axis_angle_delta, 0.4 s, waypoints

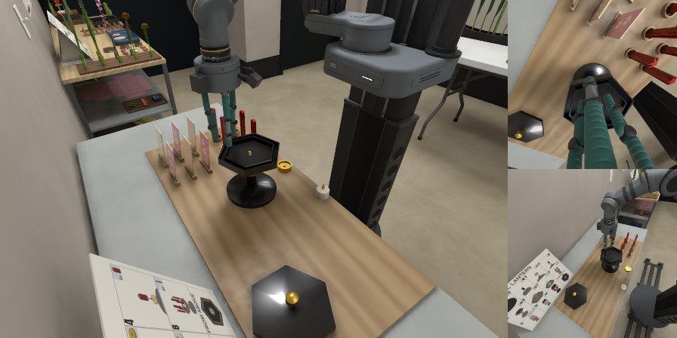R 552 7 200, 0 1 -100, -18 -98 -1, 40. Base. Camera 808 582 594, -39 -67 -63, -85 53 -3

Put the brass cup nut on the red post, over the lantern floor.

position: 0.0 0.0 0.2; rotation: -0.13 0.99 0.00 0.2
